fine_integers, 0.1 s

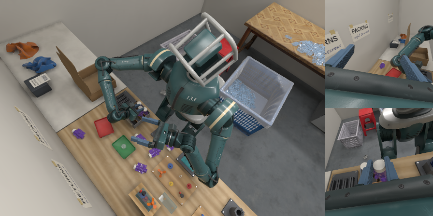R 231 -180 153, -86 1 -51, 0 100 2, 26. L 401 12 433, 47 -88 -7, -84 -42 -34, 110. Base. Camera 576 217 1098, -41 -28 -87, -71 70 11
23058,-17991,15300,90,-21009,-212,2621,40104,1178,43309,15087,-13083,17373,11000,0,0,0

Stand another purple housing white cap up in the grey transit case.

22722,-18084,14869,89,-19787,-237,0,40109,1178,43306,15087,-13081,17371,11000,-3,-2,0
